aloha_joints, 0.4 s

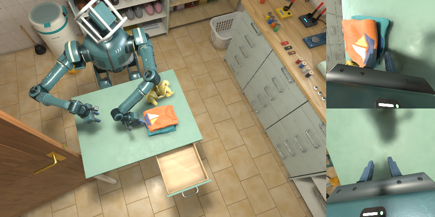R joints 81 51 -70 106 -80 89 -38, 444 -165 944, -1 34 -94, 100 6 1, 40. L joints 98 1 -114 70 -96 103 64, 520 92 867, 11 61 -79, 0 -79 -61, 25. Torso joints 315. Base. Camera 1015 108 2184, -39 10 -92, 26 97 0
[1.705, 0.019, -1.981, 1.230, -1.670, 1.791, 1.116, 0.23, 1.416, 0.892, -1.214, 1.852, -1.390, 1.545, -0.669, 0.37, 0.315, 0.000, 0.000, 0.000]

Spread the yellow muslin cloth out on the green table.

[1.733, 0.018, -1.942, 1.238, -1.649, 1.792, 1.104, 0.25, 1.416, 0.892, -1.214, 1.852, -1.390, 1.544, -0.669, 0.37, 0.315, 0.000, 0.000, 0.000]
